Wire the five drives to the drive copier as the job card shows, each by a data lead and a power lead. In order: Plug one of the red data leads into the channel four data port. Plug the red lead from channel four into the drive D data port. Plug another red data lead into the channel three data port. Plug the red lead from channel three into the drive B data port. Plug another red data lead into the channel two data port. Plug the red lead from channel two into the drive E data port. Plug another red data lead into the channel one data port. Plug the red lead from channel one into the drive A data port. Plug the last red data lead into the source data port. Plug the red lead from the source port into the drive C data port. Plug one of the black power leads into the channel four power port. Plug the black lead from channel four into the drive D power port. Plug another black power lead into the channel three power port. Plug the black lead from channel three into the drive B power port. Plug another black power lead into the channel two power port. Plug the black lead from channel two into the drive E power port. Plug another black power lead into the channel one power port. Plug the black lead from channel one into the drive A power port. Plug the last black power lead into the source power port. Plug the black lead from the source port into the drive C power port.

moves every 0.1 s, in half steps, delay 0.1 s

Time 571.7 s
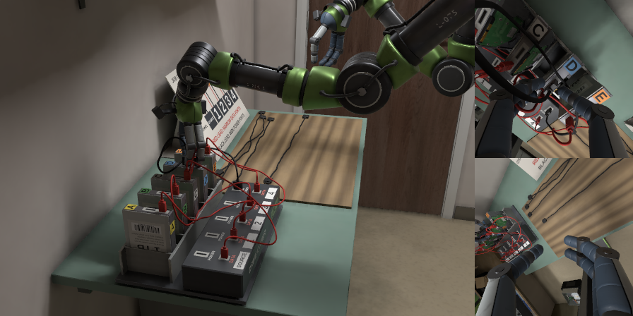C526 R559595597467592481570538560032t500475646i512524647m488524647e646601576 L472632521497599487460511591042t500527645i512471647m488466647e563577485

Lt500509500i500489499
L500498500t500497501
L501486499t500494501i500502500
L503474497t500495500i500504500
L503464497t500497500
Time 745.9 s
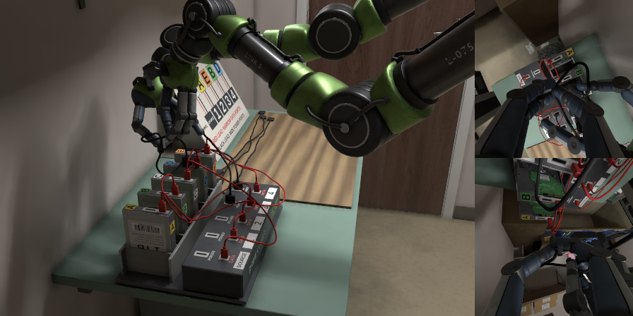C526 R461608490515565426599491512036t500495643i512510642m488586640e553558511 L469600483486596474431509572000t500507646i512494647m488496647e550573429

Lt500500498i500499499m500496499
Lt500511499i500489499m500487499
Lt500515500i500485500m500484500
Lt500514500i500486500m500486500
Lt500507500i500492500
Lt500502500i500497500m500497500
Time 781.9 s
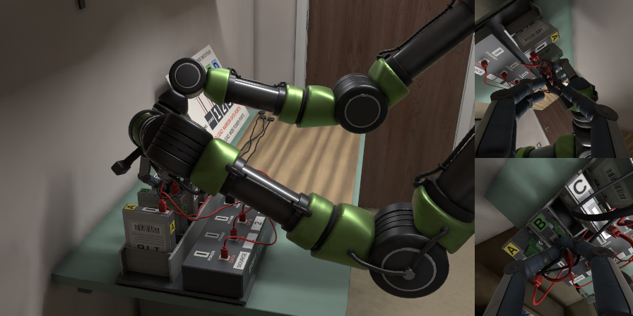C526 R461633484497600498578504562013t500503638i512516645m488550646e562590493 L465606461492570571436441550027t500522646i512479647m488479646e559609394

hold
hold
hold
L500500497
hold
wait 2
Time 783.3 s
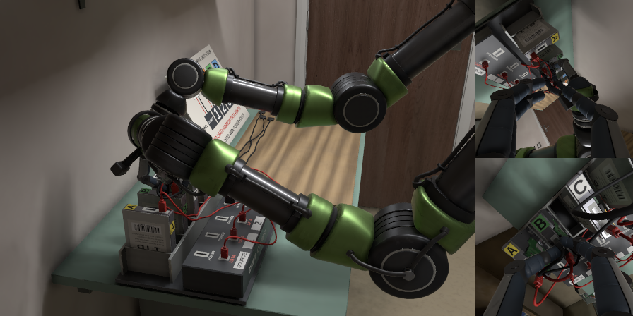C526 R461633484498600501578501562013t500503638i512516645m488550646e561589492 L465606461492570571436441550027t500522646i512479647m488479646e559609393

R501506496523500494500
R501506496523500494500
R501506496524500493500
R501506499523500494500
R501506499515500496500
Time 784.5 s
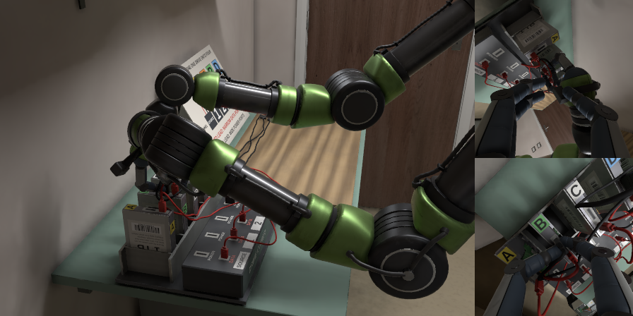C526 R460633483504597522578483560013t500503638i512517645m488550646e558586486 L465606461492569571436441550027t500522646i512479647m488479646e559609393

L503500503
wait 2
L504490493
L505482483
R503506503 L505474477
R503508503 L505474474
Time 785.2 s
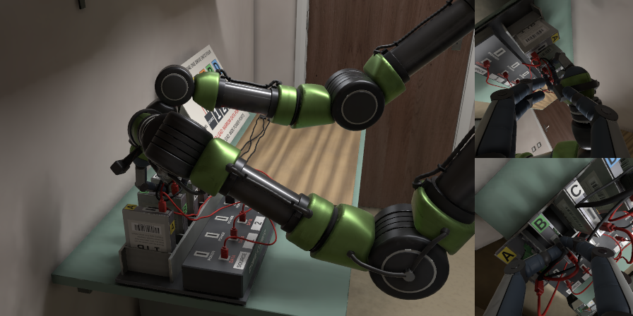C526 R460633483504597522578483560013t500503638i512517645m488550646e558586486 L465604459492569571436441550027t500522646i512479647m488479646e559609393

R503512503 L504480482
R503514503
R503516503
R504518504
R504518504
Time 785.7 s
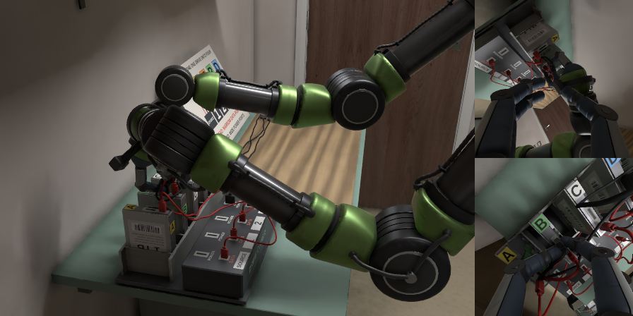C526 R460633483504597523578483560012t500504637i512517645m488550646e558585486 L466601456492569571436441550027t500522646i512479647m488479646e559609392

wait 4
L500500503
hold
hold
R506520503 L500500503
R506522503
hold
hold
R506512503
R506504503
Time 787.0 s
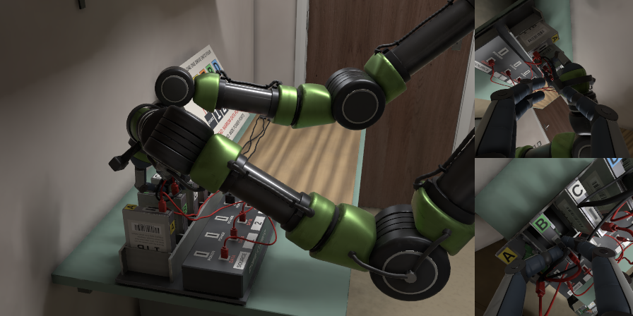C526 R460634483503597523578483560012t500505636i512518645m488550646e558585486 L465601457492569571436441550027t500522646i512479647m488479646e558608392

R506496503
R506490503
R506490503
R504490501
hold
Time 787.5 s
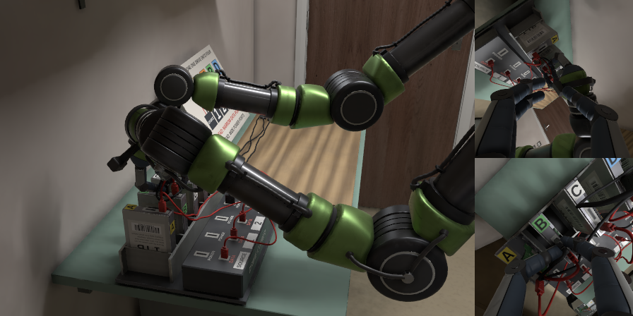C526 R460633483504597522578483560013t500504638i512517646m488550646e558586486 L465602457492570571436441550027t500522646i512479647m488479646e558609392

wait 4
L506498500
hold
hold
L506498500
hold
hold
hold
Rt500499501i500488495
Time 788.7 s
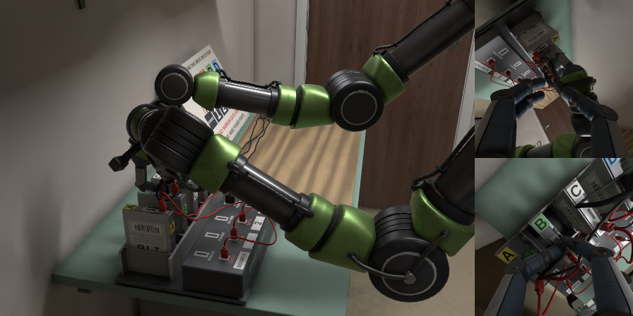C526 R460633483504597522578483560013t500503638i512517646m488550646e558586486 L465602457492570571436441550027t500522646i512479647m488479646e559609392

Rt500471509i500507500
Rt500464510i500510499
Rt500463508i500512500
Rt500491501i500504500
Rt500509498i500497501
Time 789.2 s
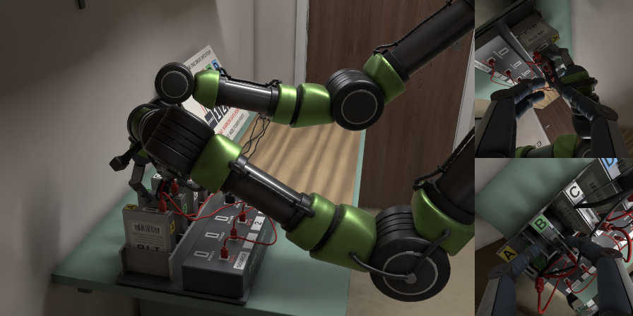C526 R460632483504597522578483560054t500467649i512526645m488550646e558586486 L466601457492570571436441550027t500522646i512479647m488479646e559609392

Rt500516497i500495501
Rt500512498i500496501
R504498501t500507499
hold
Ri500499500
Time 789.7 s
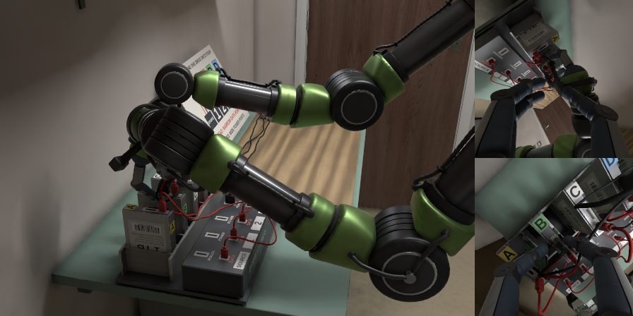C526 R460632483504597522578483560034t500484646i512521647m488550646e558586486 L465602457492570571436441550027t500522646i512479647m488479646e559609392

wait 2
R503488500
R503478500
R503470500
R504468501
R501468501
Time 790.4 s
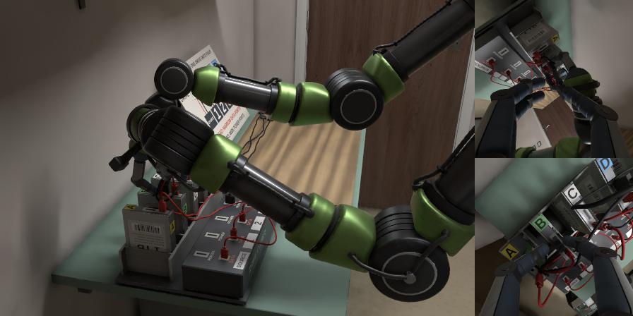C526 R460629483504597522578483560034t500484646i512521647m488550646e558585486 L465602457492570571436441550027t500522646i512479647m488479646e559609392

R501466501
R501452501
R503442500
R504450501
hold
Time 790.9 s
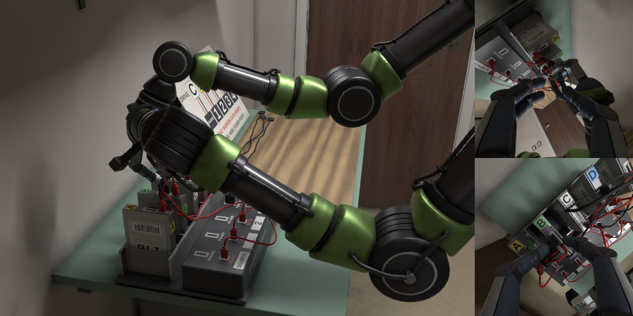C526 R460621483504597522578483560034t500484646i512521647m488550646e557584486 L465602457492570571436441550027t500522646i512479647m488479646e559609392

hold
hold
hold
hold
R503460500 L497500492494496500500
R507424498 L490504482489490500500
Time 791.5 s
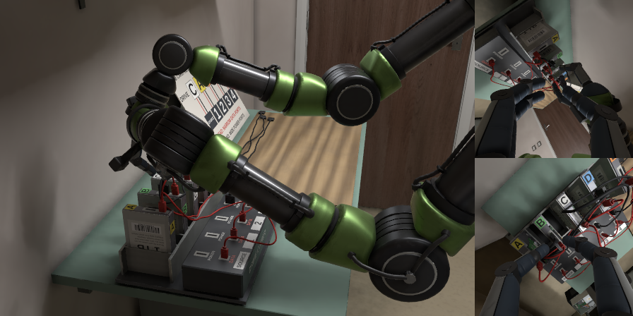C526 R461618483504597522578483560034t500484646i512521647m488550646e556583486 L465602456492570571436442550027t500522646i512479647m488479646e559609392

R521400490496500504500 L478510468479482502500
R542406480492500506500 L473514457473476502500
R566438469487500510500 L471516452467474502500
R583470461485500513500 L474518452465476502500
R598500453480500517500 L478522456460480501500
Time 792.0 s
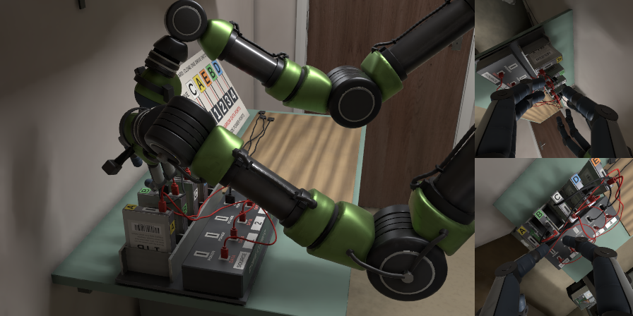C526 R467603479500598518579489561034t500484646i512521647m488550646e557584485 L460605449483580558430449550027t500522646i512479647m488479646e558608392

R607518450479498519500 L482528458458484498500
R615528447476498522500 L490534462456488494500
R621532447475496523500 L495538465455490489500
R625532449475496523500 L501540467453494485500
R628530449475496523500 L505540469454496481500
